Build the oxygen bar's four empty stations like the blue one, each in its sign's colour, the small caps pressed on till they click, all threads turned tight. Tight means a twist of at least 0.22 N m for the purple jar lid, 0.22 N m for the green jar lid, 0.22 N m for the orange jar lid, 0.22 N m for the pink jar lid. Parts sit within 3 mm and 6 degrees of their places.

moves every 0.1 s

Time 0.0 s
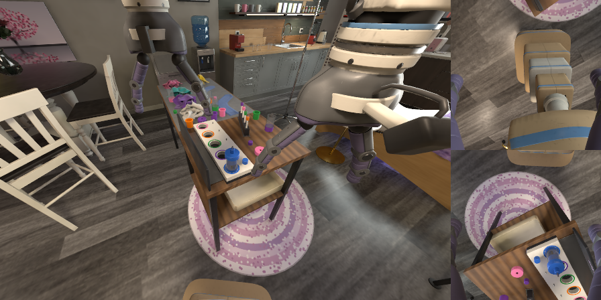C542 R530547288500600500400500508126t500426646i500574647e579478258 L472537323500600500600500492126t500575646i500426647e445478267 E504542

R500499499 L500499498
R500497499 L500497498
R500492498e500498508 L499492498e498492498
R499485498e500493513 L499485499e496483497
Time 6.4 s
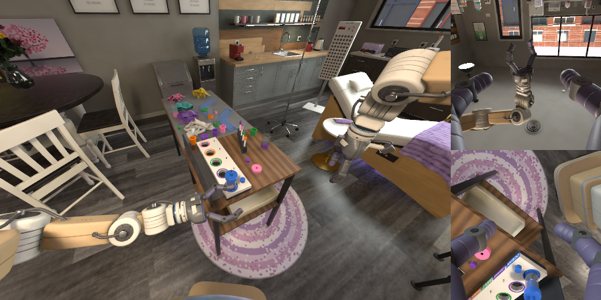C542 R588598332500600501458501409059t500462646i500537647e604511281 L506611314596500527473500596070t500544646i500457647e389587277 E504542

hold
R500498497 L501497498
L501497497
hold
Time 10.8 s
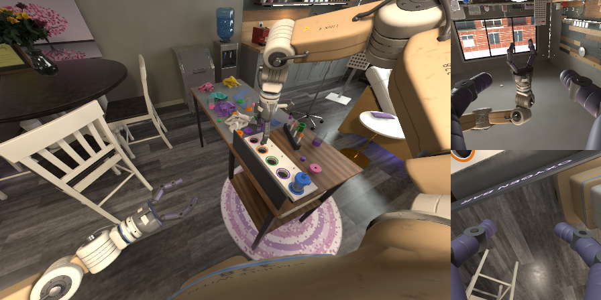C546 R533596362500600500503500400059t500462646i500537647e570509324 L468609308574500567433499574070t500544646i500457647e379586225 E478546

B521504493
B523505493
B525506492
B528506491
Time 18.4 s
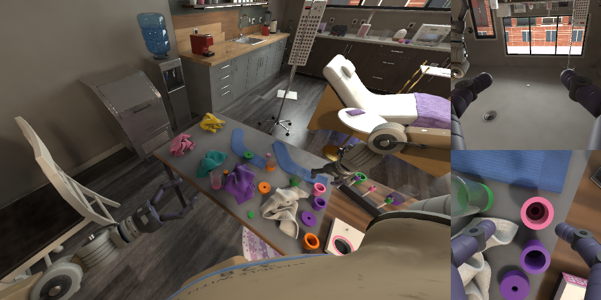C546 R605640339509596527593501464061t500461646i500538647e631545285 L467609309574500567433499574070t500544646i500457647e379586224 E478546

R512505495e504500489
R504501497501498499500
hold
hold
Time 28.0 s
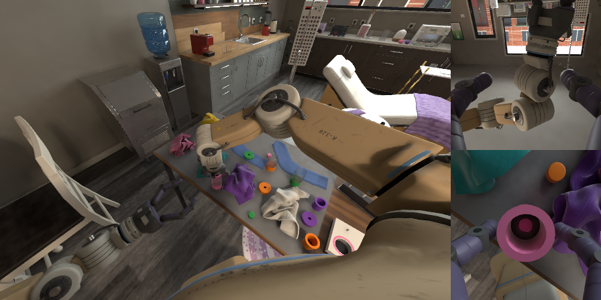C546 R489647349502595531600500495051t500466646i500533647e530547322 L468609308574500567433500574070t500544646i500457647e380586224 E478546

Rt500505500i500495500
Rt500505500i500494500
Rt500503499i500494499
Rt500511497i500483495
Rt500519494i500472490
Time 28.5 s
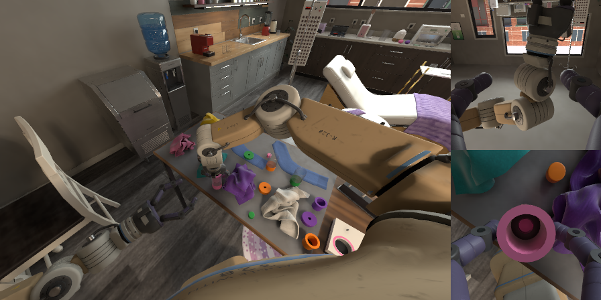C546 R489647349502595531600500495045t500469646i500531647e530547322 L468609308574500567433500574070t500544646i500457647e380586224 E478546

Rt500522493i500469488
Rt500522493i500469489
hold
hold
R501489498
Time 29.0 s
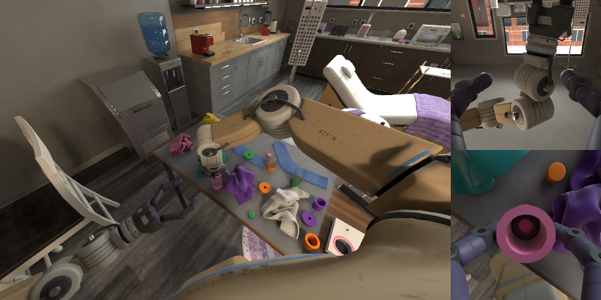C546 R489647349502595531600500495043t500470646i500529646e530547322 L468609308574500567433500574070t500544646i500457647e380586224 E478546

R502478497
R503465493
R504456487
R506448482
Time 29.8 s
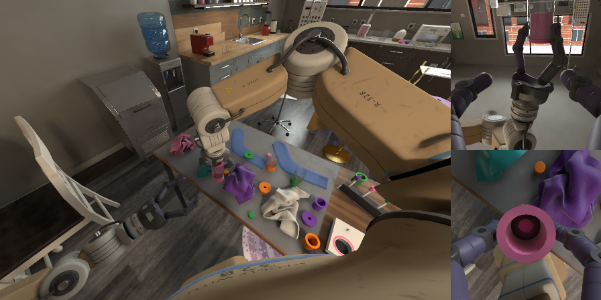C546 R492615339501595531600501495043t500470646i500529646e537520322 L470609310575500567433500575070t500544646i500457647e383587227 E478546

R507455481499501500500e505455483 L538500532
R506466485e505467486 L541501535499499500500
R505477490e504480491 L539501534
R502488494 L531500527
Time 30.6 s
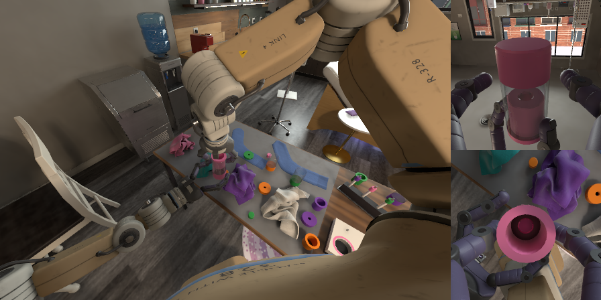C546 R494598331501595531600501494043t500470646i500529646e539505316 L493610331574500567433500574070t500544646i500457647e403593246 E478546

hold
hold
hold
R500499498 L500499499
L499500499
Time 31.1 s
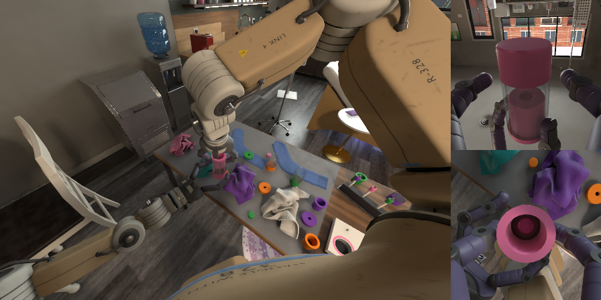C546 R494598331501595531600501494043t500470646i500529646e539505316 L493610331574500567433500574070t500544646i500457647e403592246 E478546

hold
hold
hold
L501497498500500501500t500495500i500505500
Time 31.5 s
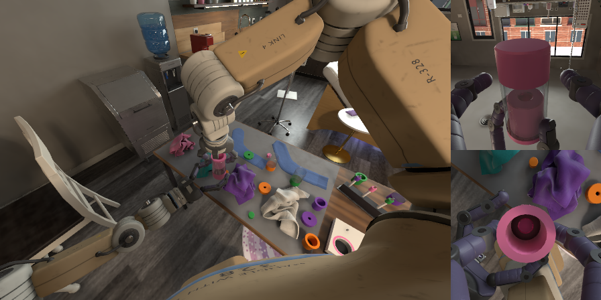C546 R494598331501595531600501494043t500470646i500529646e539505316 L492610331574500567433500574070t500544646i500457647e402593246 E478546

L501495498
hold
L501497499499499500500t500495500i500505500
Lt500495500i500505500
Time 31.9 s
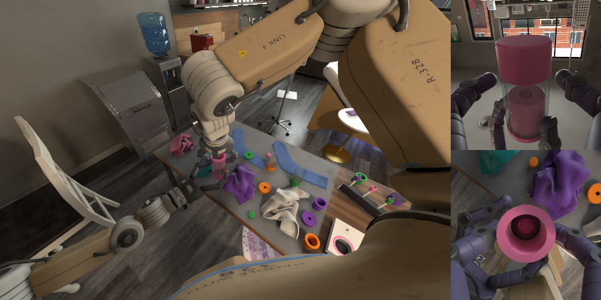C546 R494598331501595531600501494043t500470646i500529646e539505316 L493609331574501568432501574058t500537647i500463647e402592246 E478546

L501499499500500500500t500495500i500505500
Lt500494500i500505500
Lt500494500i500505500
Lt500494500i500506500
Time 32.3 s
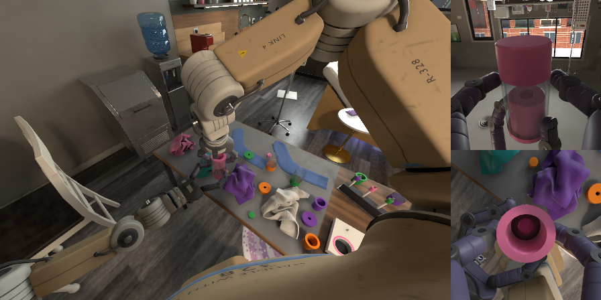C546 R494598331501595531600501494043t500470646i500529646e539505316 L493609331574501568432500574047t500531647i500468647e402592246 E478546

Lt500498499i500502499
Lt500488496i500517495
Lt500477492i500533488
Lt500470488i500543481
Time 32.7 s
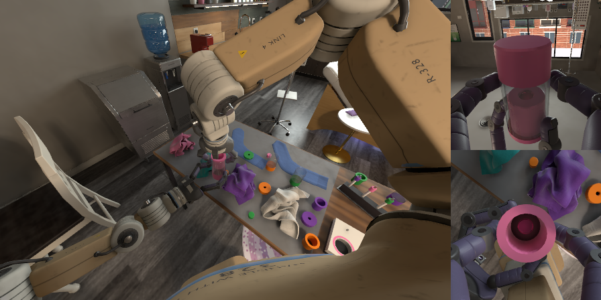C546 R493598331501595531600501494043t500470646i500529646e539505316 L493609331574501568432500574043t500529646i500469646e402592246 E478546

hold
Lt500471488i500542481
Lt500471489
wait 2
Rt500511497i500484496
Rt500501500i500499500
Rt500498500i500502500
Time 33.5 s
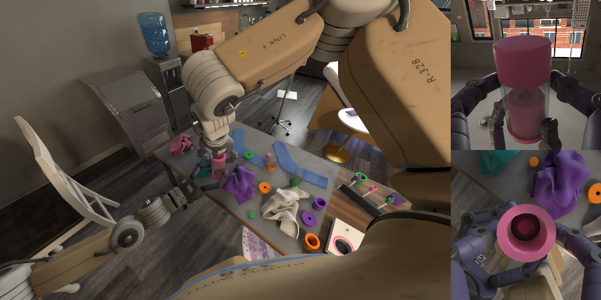C546 R494598331501595531600501494045t500469646i500530647e539505316 L493609331574501568432500574042t500528645i500470646e402592246 E478546

Rt500496500i500504500
Rt500493500i500507500
Rt500493500i500507500
Rt500496500i500504500
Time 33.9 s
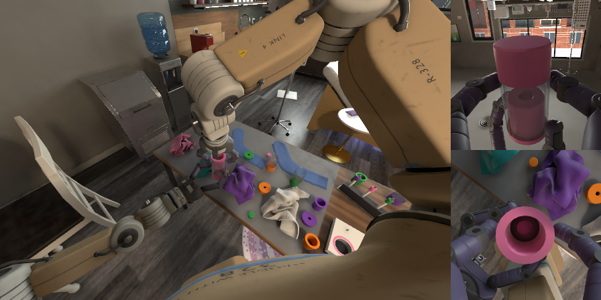C546 R494598331501595531600501494055t500464646i500535647e539505316 L493609331574501568432500574042t500528645i500470646e402592246 E478546

hold
R500493498
R500482498
R506469499500499500500t500495500i500505500e512479490
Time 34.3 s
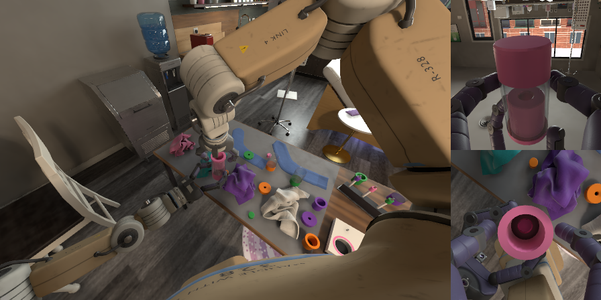C546 R493595331501595531600501494060t500461646i500538647e540503315 L493609331574501568432500574042t500528645i500470646e402592246 E478546

R515459500499498500500e523469486
R531466502497497500500e537475492
R549486503496496500500
R560508504495495500500
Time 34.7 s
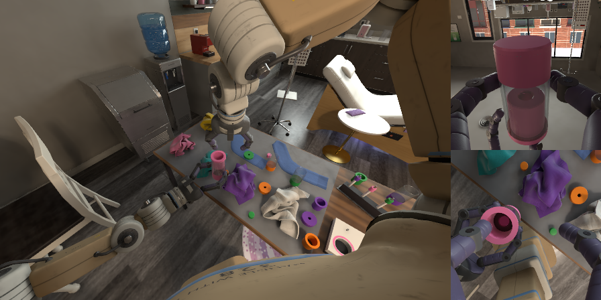C546 R505583332499596528600501498069t500457646i500542647e555493313 L493609331574501568432500574042t500528645i500470646e402592246 E478546

R564519505495495499500
R562524505495495499500
R561525504495495499500
R559524503495495499500
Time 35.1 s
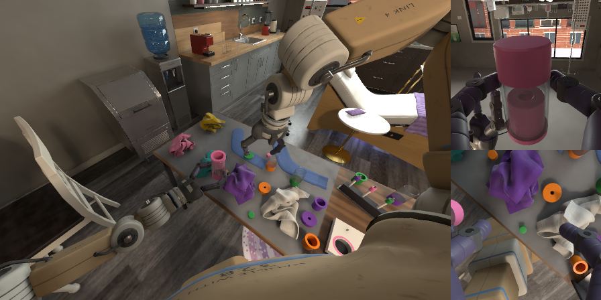C546 R527591334498598521600501505069t500457646i500542647e581502316 L492609331574501568432500574042t500528645i500470646e402592246 E478546

R560524503495494499500
R560525503495494499500
R560525503495495498500
R560525504495495498500
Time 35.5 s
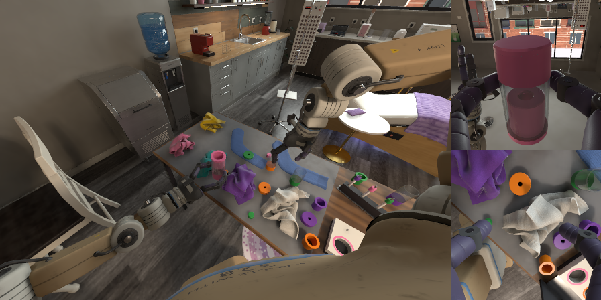C546 R556604336497599512599501514069t500457646i500542647e605516312 L492609331574501568432500574042t500528645i500470646e401592246 E478546

R559524504496495498500
R560524504496494498500
R560524504496494498500 L499498498
R558523504496495498500e521531480
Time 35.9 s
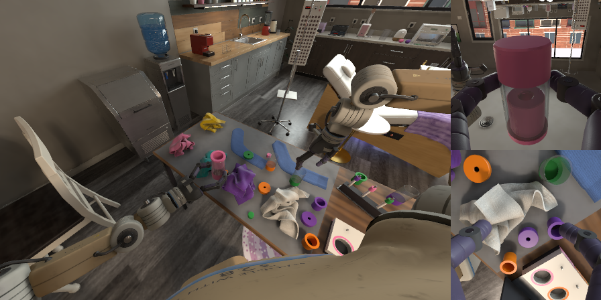C546 R577613338497600506598501521070t500457646i500542647e620530301 L492609331574501568432500574042t500528645i500470646e401592246 E478546

R555522504496495498500e514525485
R545518503497496498500e508516491
R534512502499497498500
R520506501500498498500
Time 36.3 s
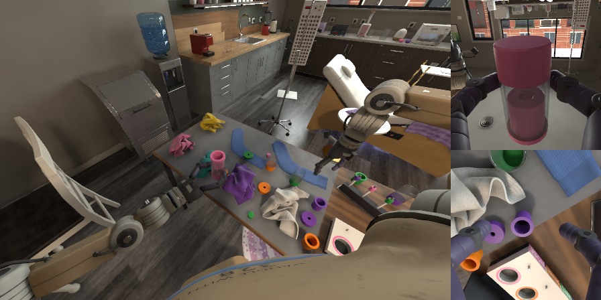C546 R600623339499600500596501528070t500456646i500542647e625539295 L492609331574501568432500574042t500528645i500470646e401592245 E478546

R508501501
hold
hold
hold
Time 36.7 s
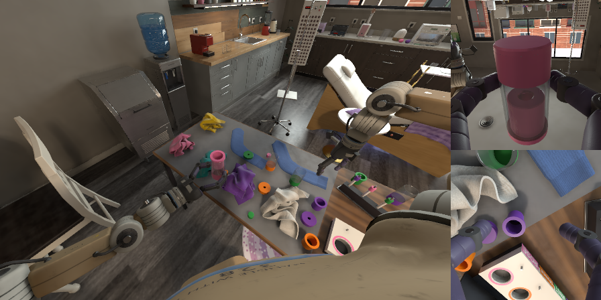C546 R602624340500600500596500529070t500456646i500542647e625539295 L492609331574501568432500574042t500528645i500470646e401592246 E478546

R499498498
hold
B498497498
B493492495
B487486491
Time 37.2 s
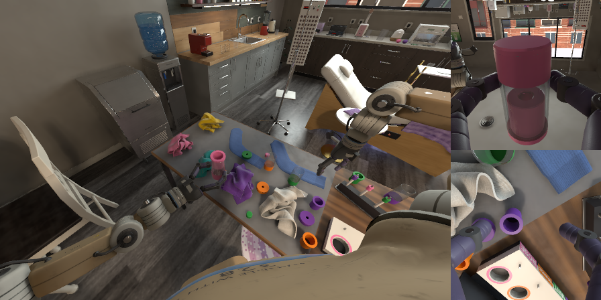C546 R603624340500600500596500529070t500456646i500542647e626539295 L493609331574501568432500574042t500528645i500470646e401592245 E478546

B482480487
B477474483
B472470480
B469465477
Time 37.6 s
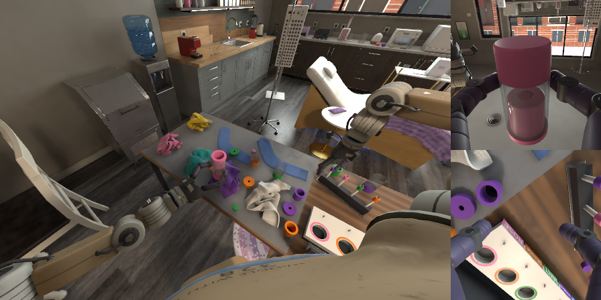C545 R605622343501600501596499529070t500456646i500542647e628540303 L495608334574499568432500574042t500528645i500470646e405593252 E478546

B466462475
B464460474
B463460473
B462460473
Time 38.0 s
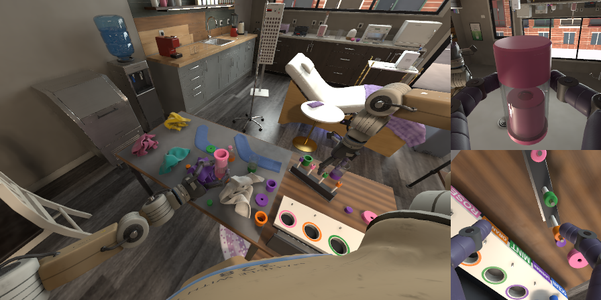C546 R605624343500600500596500528070t500456646i500542647e624539302 L495609334574501568432500574042t500528645i500470646e403593252 E478546

B462460473
B463461474
B465464475
B468466477
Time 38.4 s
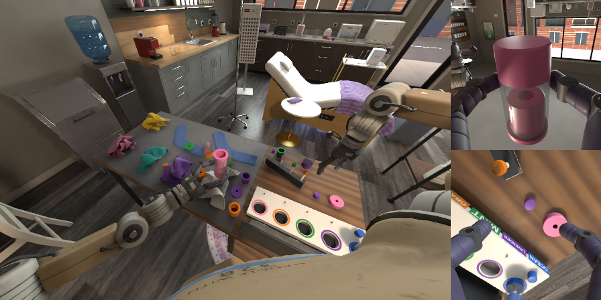C546 R605624344500600501596500529070t500456646i500542647e628539301 L495609335574501568432500574042t500528645i500470646e407593252 E478546

B472470479
B476474483
B481479486
B486485490
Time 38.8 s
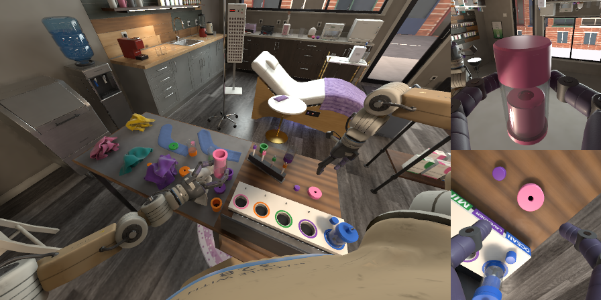C545 R605624344500600501596500529070t500456646i500542647e627539302 L494609335574501568432500574042t500528645i500470646e406593252 E478546

B492491494
hold
hold
hold
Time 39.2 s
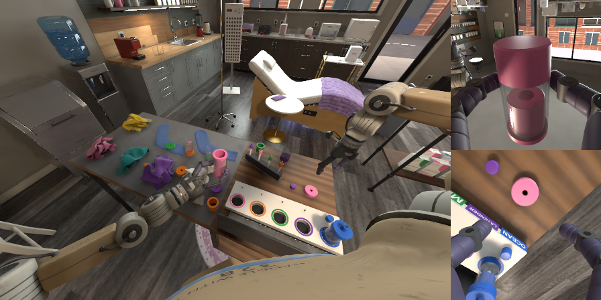C546 R605624344500600501596500529070t500456646i500542647e628539302 L494609335574501568432500574042t500528645i500470646e406593252 E478546

hold
hold
R503511502
R502521503
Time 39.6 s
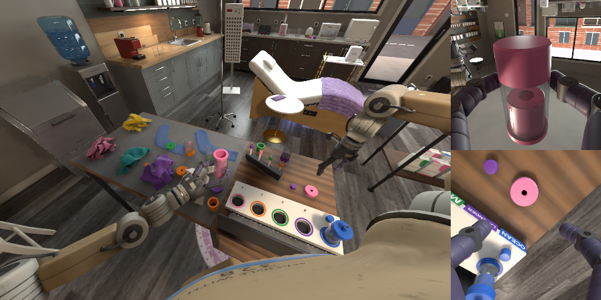C545 R606626344500600501596500528070t500456646i500542647e628540301 L495609335574501568432500574042t500528645i500470646e407593252 E478546

R501532503
R500541502e498510503 Le491500494
R501545501
R502542500
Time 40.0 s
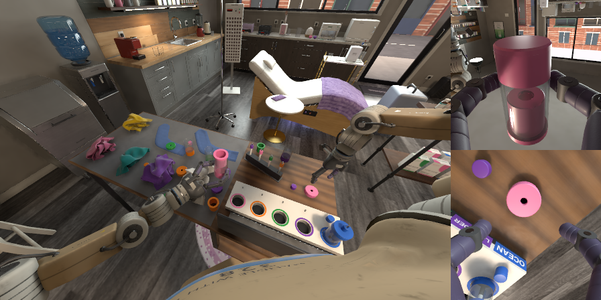C546 R606642343500600500596500529070t500456646i500542647e626543305 L495609335574501568432500574042t500528645i500470646e407592252 E478546

R501533501
R501524501
R501513502
hold
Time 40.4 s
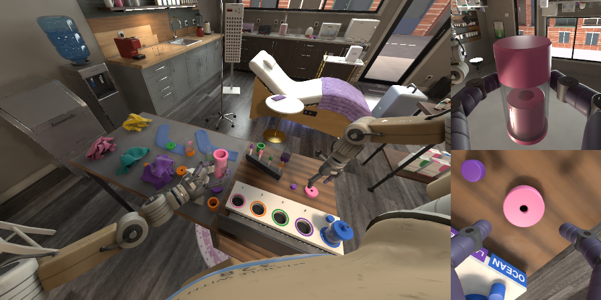C546 R606649343500600500596500529070t500456646i500542647e623545308 L495609335574501568432500574042t500528645i500470646e407592252 E478546

hold
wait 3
R501504503
R501505504
R501505504
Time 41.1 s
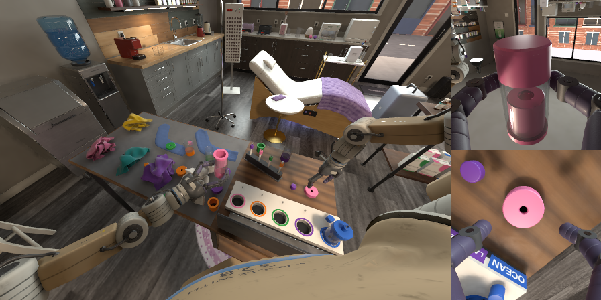C546 R606650344500600500596500529070t500456646i500542647e623545308 L495609335574501568432500574042t500528645i500470646e407592252 E478546

hold
hold
R501512502
R500522501
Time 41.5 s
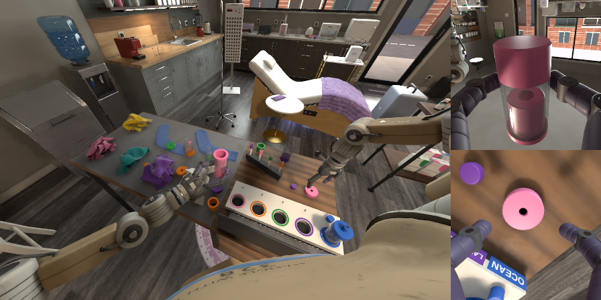C546 R606651344500600501596500529070t500456646i500542647e622546309 L495609335574501568432500574042t500528645i500470646e407592252 E478546

R500530500
R500533501
R500529501
R501524501t500505500i500495500
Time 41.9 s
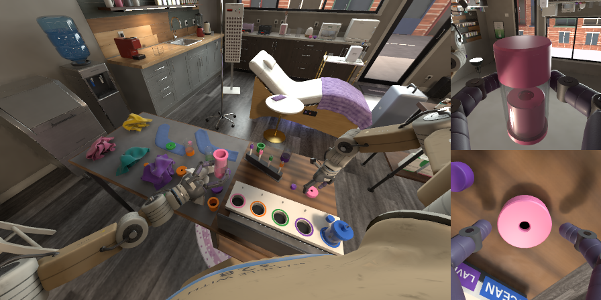C546 R605663343500600500596500529070t500456646i500542647e618551313 L495609335574501568432500574042t500528645i500470646e407592252 E478546

R501514502
R501507502t500505500i500495500
Rt500505500i500495500
Rt500505500i500495500
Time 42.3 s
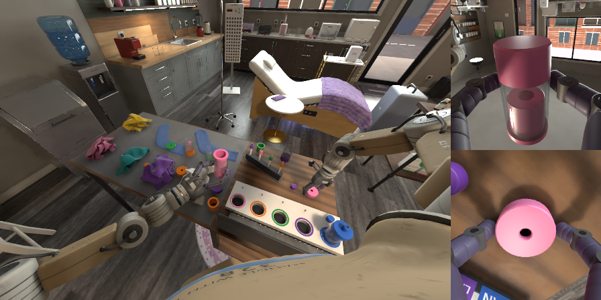C546 R605666343500600500596500529057t500463646i500537647e616553314 L495609335574501568432500574042t500528645i500470646e407592252 E478546

Rt500505500i500495500
Rt500503500i500495499
Rt500511498i500483496
Rt500518496i500471492
Rt500522494i500469490
